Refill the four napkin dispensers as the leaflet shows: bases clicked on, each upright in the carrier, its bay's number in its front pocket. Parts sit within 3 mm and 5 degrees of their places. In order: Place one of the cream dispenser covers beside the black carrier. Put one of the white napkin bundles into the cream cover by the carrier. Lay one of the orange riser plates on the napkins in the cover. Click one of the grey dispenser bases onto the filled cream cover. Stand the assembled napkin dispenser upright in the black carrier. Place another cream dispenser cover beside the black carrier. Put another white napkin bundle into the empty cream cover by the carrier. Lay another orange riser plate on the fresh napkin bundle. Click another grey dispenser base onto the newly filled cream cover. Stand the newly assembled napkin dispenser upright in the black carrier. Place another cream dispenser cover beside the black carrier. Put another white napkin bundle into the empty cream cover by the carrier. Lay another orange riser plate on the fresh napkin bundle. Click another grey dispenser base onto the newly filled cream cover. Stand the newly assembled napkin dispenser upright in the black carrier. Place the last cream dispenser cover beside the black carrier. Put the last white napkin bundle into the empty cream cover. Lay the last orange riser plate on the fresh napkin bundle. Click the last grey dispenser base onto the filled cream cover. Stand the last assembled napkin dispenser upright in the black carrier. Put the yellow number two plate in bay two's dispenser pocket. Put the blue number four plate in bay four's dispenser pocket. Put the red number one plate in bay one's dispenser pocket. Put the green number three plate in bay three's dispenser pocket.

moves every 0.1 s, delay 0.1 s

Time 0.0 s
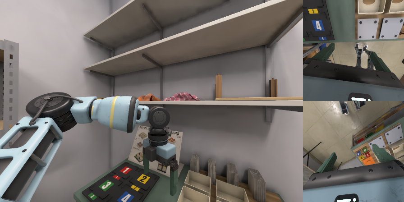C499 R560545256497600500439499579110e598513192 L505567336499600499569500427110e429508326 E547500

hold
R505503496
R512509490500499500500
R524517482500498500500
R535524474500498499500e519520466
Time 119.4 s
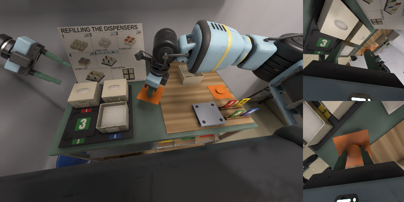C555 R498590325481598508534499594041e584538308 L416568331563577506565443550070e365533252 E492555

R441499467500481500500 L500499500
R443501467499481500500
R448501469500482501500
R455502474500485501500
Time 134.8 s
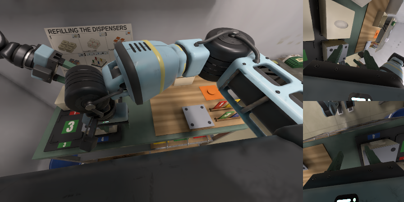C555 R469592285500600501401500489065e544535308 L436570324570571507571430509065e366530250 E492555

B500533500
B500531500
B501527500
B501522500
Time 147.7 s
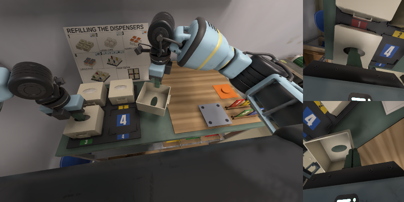C555 R507584329500600501537499593002e578550309 L428599297499600500599501512000e368524254 E492555

R465490466500545500500e474471503 L503503499
R465492466499545500500e469486502
R467496468499541501500 L501498499e501497500
R472507474500534501500 L501487499e501490497
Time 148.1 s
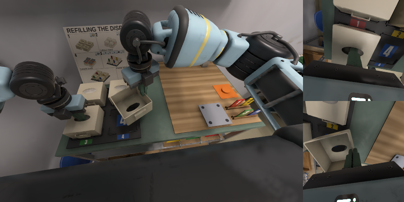C555 R491579314500600500586499551002e567538311 L429599297499600500599501512000e368524255 E492555

R479519481500526500500 L500474501500499499500
R488535488500516500500 L499468502499496498500
R494538494500508501500 L498469508497490495500
R498533498 L498477518494480490500
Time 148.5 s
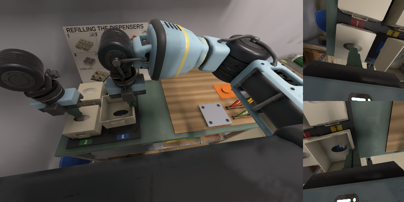C555 R482587306501600500599499514002e558541311 L429590297500600499599500515000e368520252 E492555

R499521500500501500500 L497482526491470485540
R500510501 L495482532488462482540e500503502
R500502500 L494480535487459480540e500503502
L495479537488458480540e500505503
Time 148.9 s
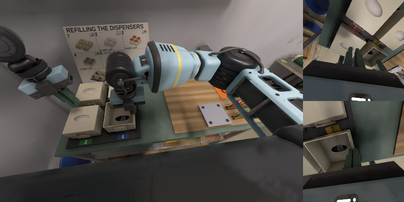C555 R481597305501600500599499511002e557547310 L428580307522597491583487554016e368520252 E492555

L495480537488459480540e499506501
L494480538488460480540e500506503
L494482533490465483540e500503502
L496486525493474488536e499503499
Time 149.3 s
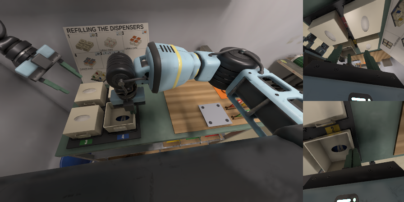C555 R481598305500600500599500511002e557547311 L426572324553584497531484594074e368523253 E492555

L497492516496483492500e499502499
R500500500 L499497507e499501499
L499498502500498499500
L500500500
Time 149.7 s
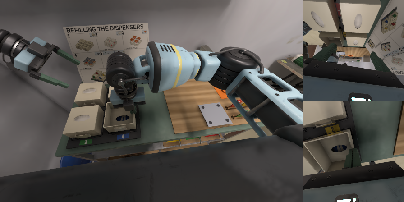C555 R481598305500600500599499511002e557547311 L424568331563577507502490599110e368523253 E492555

hold
hold
hold
hold
R500504499500500501500
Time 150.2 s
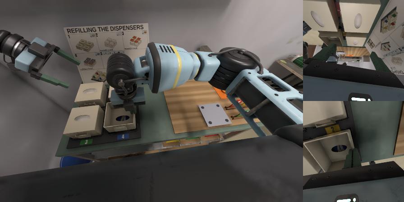C555 R481598305500600500599499511002e557547311 L424568332563577507502489599110e368524254 E492555

R500508499
R501508499
R500505500501500500514
hold
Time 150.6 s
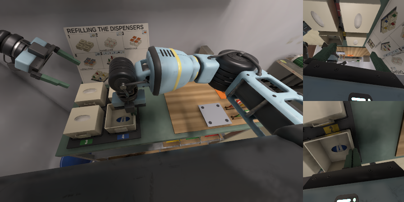C555 R481601305500600500599500511002e558549311 L424568331563577507502489599110e368524254 E492555

R500501500
hold
R500498500
R501489500
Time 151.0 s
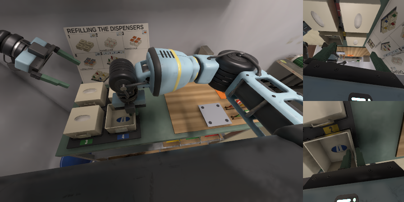C555 R481601305500600501599500511016e558549311 L424568331563577507502489599110e368524254 E492555

R503479502500500500540
R511470509502500501500
R521469516504500501500
R533477526507500501500
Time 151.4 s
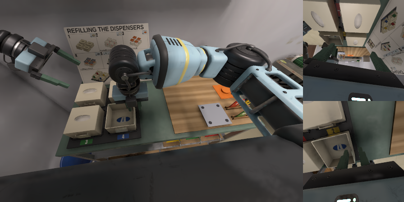C555 R485591307499600503599501511037e560545311 L424568332563577507502489599110e368524254 E492555

R543487535509500501500
R549494539510500501500
R551497541511500501500
R550498540511500501500
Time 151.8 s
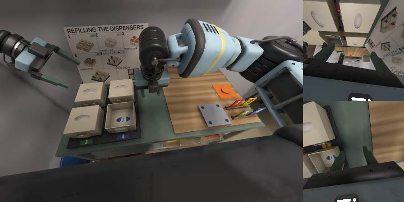C555 R504586322497599517599501511056e578540310 L424568331563577507502489599110e367524253 E492555

R550497541511501501500
R549497540511501501500
R550497540511500502500
R551497540511500502500e543501477
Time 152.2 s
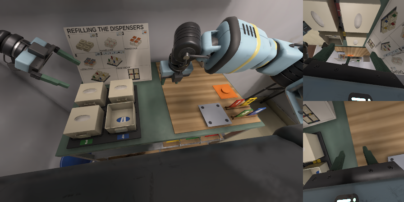C555 R525585339496594533599500511056e599541303 L424568331563577507502489599110e368524254 E492555

R550497540511500501500e537500477
R549497540511500501500e533501477
R550496540511500501500
R550497539511500501500
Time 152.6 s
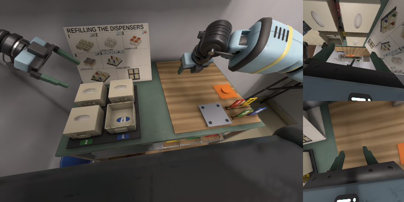C555 R548583355494588547599500511056e616541293 L424568331563577507502489599110e368523253 E492555

R550496539511501502500
R551497540511501502500
R550496540511500501500
R549496540511500501500e512502486
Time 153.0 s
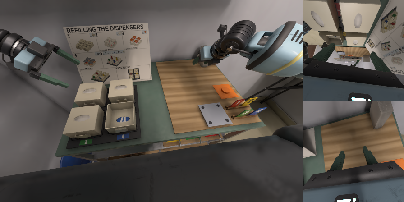C555 R570582372493579560599500511056e625543284 L424568331563577507502489599110e367523253 E492555

R549496539511500502500e508499491
R548496537511500502500
R543497534510500501500
R533497526508501501500
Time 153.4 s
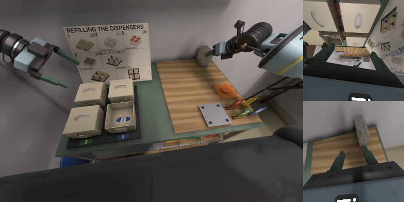C555 R591580388492569572599500511056e629544279 L424568331563577507502489599110e368523253 E492555

R520498517505501501500
R509499508
R502500503
hold
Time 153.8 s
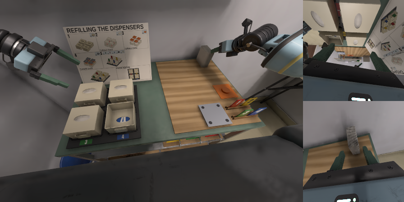C555 R599580394492564576599500510056e629545279 L424568331563577507502489599110e368523253 E492555

hold
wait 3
R498507507
R497516516500499500500
R496522523
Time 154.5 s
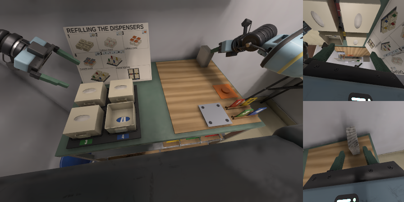C555 R599581395492564576599500510056e628546280 L424568331563577507502489599110e368523254 E492555

R497523526
R496523526
R496521525
R497518522
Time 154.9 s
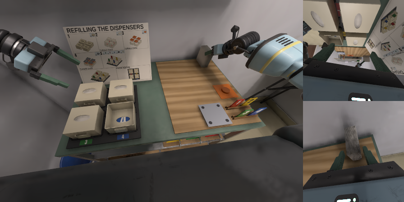C555 R598590405491565576599500511056e620550289 L424568331563577507502489599110e368523253 E492555

R498514517
R499510512
R500506507501500500480
R500502503
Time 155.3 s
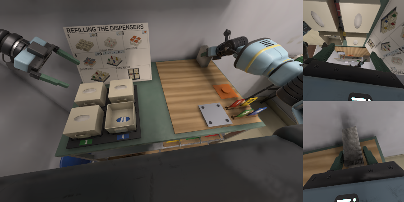C555 R597597413491565576599500511056e611553295 L424568331563577507502489599110e368523253 E492555

hold
hold
R500498500
R499489499
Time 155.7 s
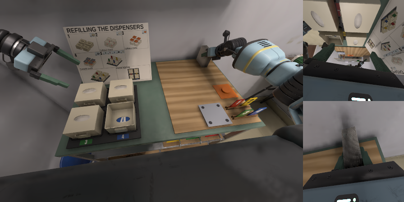C555 R597598414491564576599500511038e610554296 L424568331563577507502489599110e368523253 E492555

R497479498500500500496
R488471492499500502500
R476469484499500505500
R463475475499500508500e518487488
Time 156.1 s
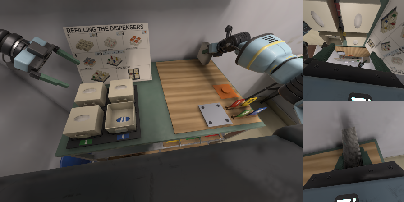C555 R595590412490564576599501511038e612550294 L424568331563577507502489599110e367523253 E492555

R453485468499500510500
R448492464498500510500
R447493464498500511500
R447494465498500511500
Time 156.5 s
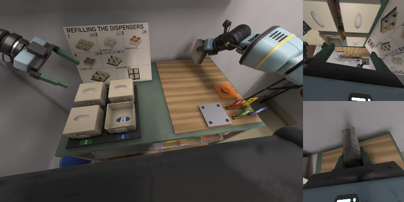C555 R576582400483563576598514511038e619547289 L424568331563577507502489599110e367523253 E492555

R446494464498499511500e502501498 L501500500
R446494464498499511500e499502500 L506500501
R448493464498500511500e496503503 L512499502499499499500
R447493464498500511500e494504505 L523497504498498499500
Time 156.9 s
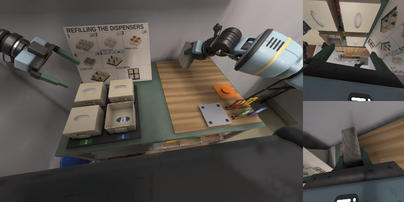C555 R553579386473561574595530510038e620548288 L425568332563577507502489599110e368523254 E492555

R447493465498500511500 L532496506498497498500
R447492465499499511500 L539493508498497497500
R447493464499499511500 L542494508497497497500e515492519
R447492464498500511500 L544493509497497497500e517490519
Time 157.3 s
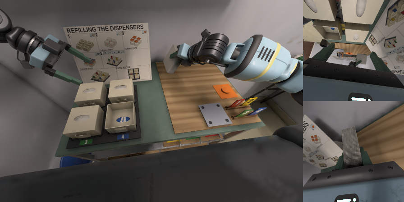C555 R530576371463557573589545510038e616551291 L438566334565575507498493600110e371522259 E492555

R448492464498500511500 L544493509497496497500
R448493464498500510500e471511516 L543494508497496497500
R447492465499500510500e467509517 L543493508498497497500
R450492467499500510500e465511515 L537494507498497498500
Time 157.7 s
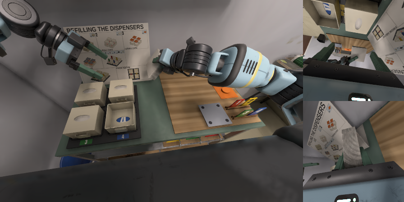C555 R507573356454552572580559508038e606556298 L457563337568573507493498600110e379518267 E492555

R454494468499500510500e465514513 L531496506498497498500e514503515
R466494476499500507500 L522496505499498498500e510506512
R478497485499499504500 L513499503
R489497493500499503500 L507497501
